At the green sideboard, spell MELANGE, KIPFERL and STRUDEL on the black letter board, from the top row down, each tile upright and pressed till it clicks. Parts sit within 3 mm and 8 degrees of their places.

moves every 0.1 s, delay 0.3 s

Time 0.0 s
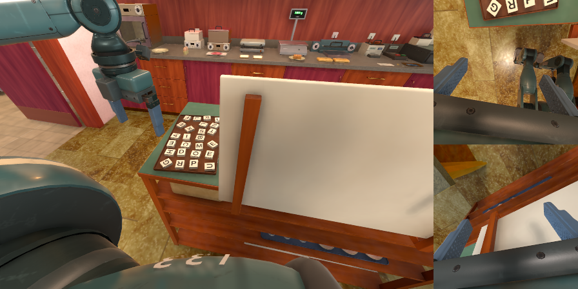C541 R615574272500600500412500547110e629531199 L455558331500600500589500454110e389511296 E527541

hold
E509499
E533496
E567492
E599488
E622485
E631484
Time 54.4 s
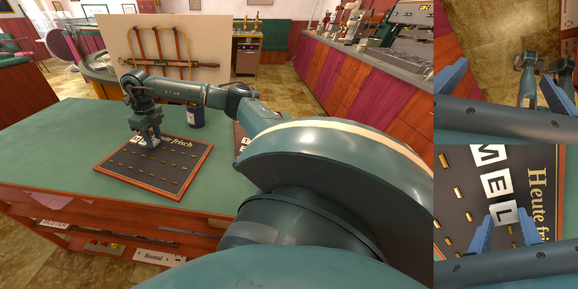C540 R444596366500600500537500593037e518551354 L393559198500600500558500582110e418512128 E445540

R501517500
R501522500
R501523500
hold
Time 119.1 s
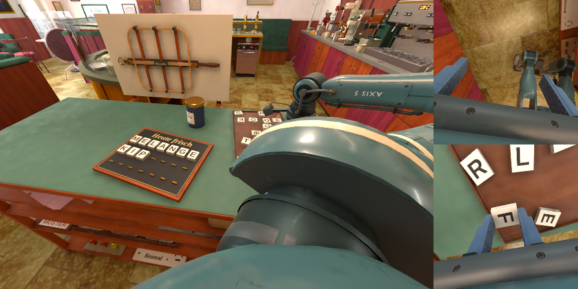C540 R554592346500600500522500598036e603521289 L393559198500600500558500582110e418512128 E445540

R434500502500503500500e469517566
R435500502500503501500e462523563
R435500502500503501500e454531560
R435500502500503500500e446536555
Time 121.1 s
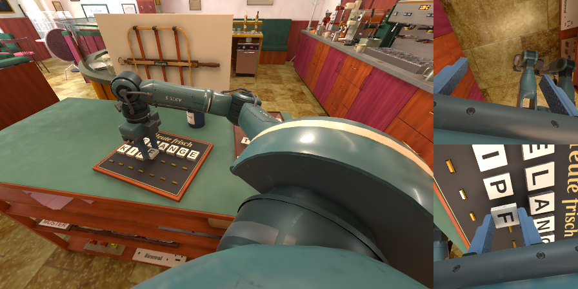C540 R447592349500600500537500593036e520556354 L393559198500600500558500582110e418512128 E445540

R500508500
R500511500
R500515500
R501518501
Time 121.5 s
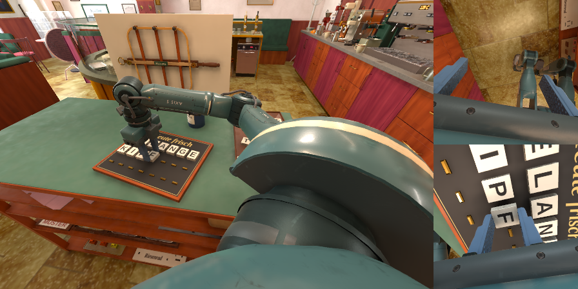C540 R446596349500600500537500593036e520557354 L393559198500600500558500582110e418512128 E445540

R501523501
R501524501
hold
hold
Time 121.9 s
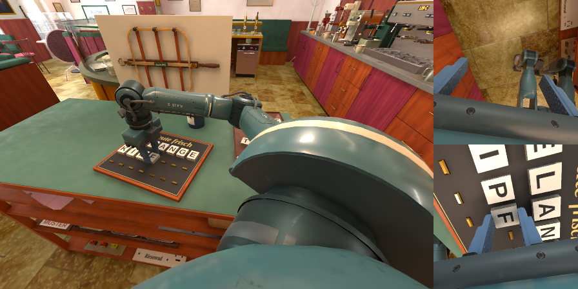C539 R446598350498600501537500593036e520558354 L393559198500600500558500582110e418512129 E445540

R500512501
R500503501499500498510
R500501501
hold
hold
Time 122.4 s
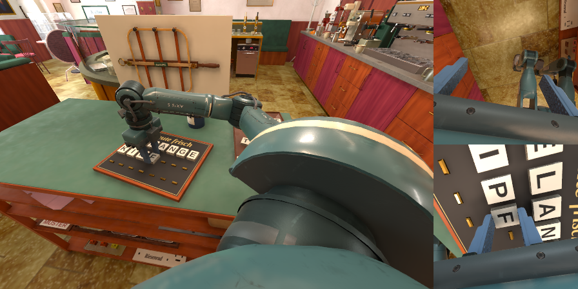C539 R446598350499600500537500593036e520558354 L393559198500600500558500582110e418512129 E445540

R500497500
R500491500
R501485500
R507486503500499500500
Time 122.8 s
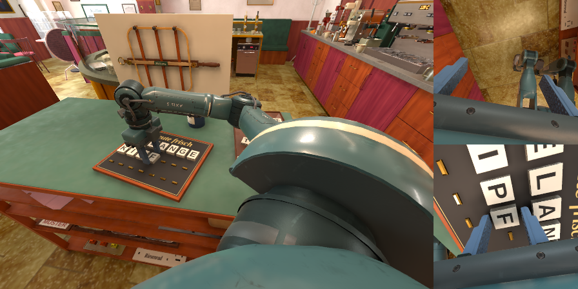C540 R446598349500600500537500593046e520558354 L393559198500600500558500582110e418511128 E445540

R516491509
R529495516500498500500
R540496522500497500500
R549497528500496500500
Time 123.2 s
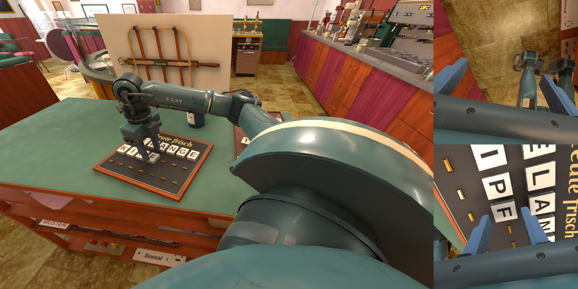C540 R448593350500600500536500593046e521556354 L393559198500600500558500582110e418512128 E445540

R554498533500496500500
R555500536500496500500
R555500537500496500500
R554500539500496500500
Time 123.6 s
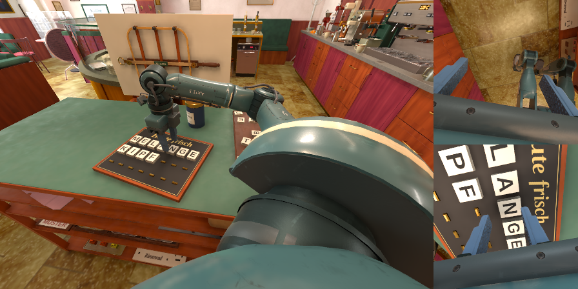C540 R464591359500600500532500595046e537553354 L393559198500600500558500582110e418512128 E445540

R553500540500496500500
R551500542500496500500
R550500543500496500500
R549500544501496500500
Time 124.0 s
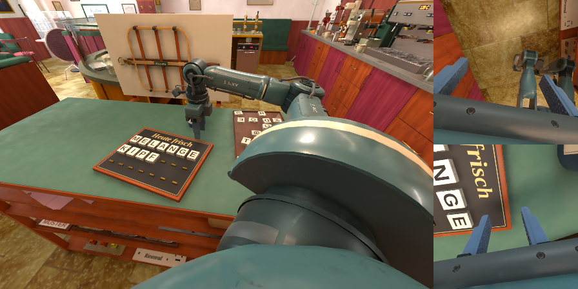C540 R489591375500600500526500596046e559546350 L393559198500600500558500582110e418512128 E445540

R547501545501496499500
R543503544500496499500
R538505540500496500500
R528507530501497500500
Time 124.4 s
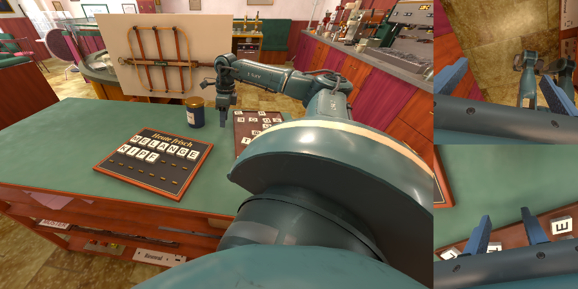C540 R511591394499600500521500598046e568542345 L393559198500600500558500582110e418512128 E445540

R517508520501498500500
R507506510
hold
hold
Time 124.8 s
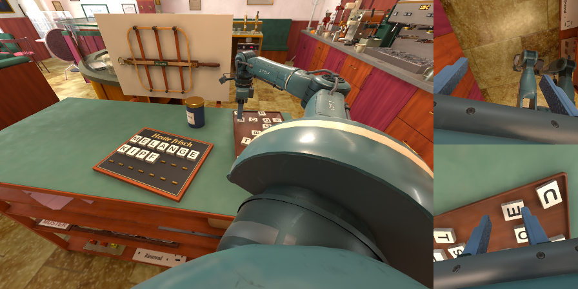C540 R528593410499600499516501599046e567543346 L393559198500600500558500582110e418512128 E445540

hold
hold
hold
R499508499
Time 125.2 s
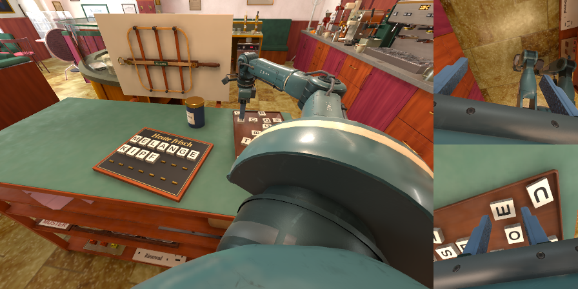C540 R530594413500600500515500599046e566543346 L393559198500600500558500582110e418512128 E445540

R499515497
R499516498
R500512499
R500508500
R500503500500500500481
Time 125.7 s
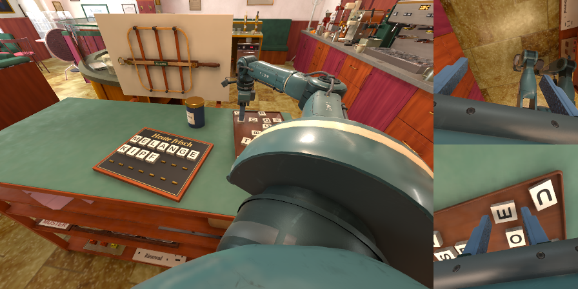C540 R530597412500600500515500599046e566544346 L393559198500600500558500582110e418512128 E445540

R500501500
hold
hold
R500499500
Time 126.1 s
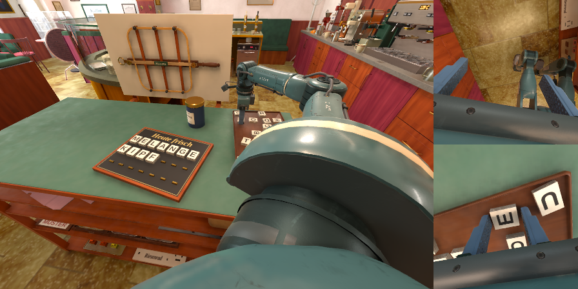C540 R530601412500600500515500599043e566544346 L393559198500600500558500582110e418512128 E445540

R500492500
R499485500500499500500
R497482496500496500500
R493485491500491500500
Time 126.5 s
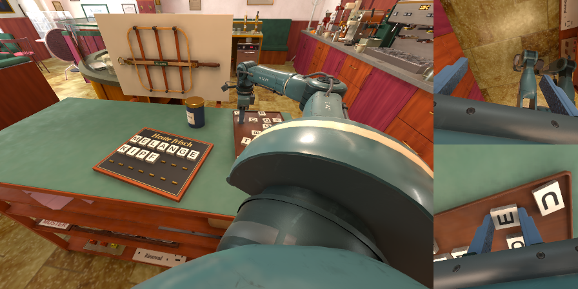C540 R530601412500600500515500599037e566544346 L393559198500600500558500582110e418512128 E445540

R489487484500484500500
R483490478500477500500
R479493472500471500500
R476496470499467500500
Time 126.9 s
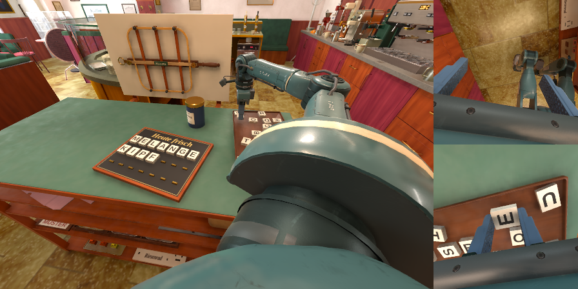C540 R527594409500600500505500600037e567543346 L393559198500600500558500582110e418512128 E445540

R474498469499466500500
R474500469499466500500
R474500470500466500500
R473500470500466500500
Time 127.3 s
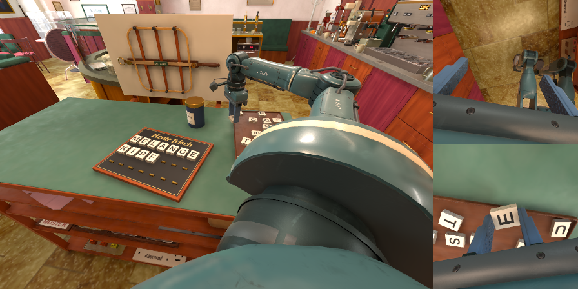C540 R518591397500600500460500592037e570540344 L393559198500600500558500582110e418512128 E445540

R472500471499466500500
R471500472499467501500
R470500472499467501500
R470500472500466500500e485506508 Le500500500
